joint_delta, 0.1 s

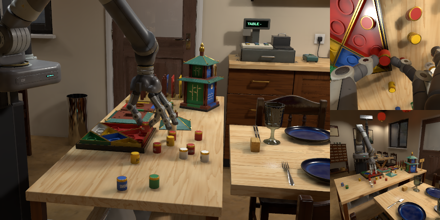R joints -11 38 14 107 -25 42 11, 552 202 97, 1 1 -100, 98 21 2, 24, tips 0 -26 175, 30 103 172, 0 22 177, -30 103 173. Torso joints 816. Base. Camera 1417 -949 515, -54 80 -25, 83 56 2

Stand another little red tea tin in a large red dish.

R502499494537505464514485t500511496i500492504m500485495r500495503 B500500500
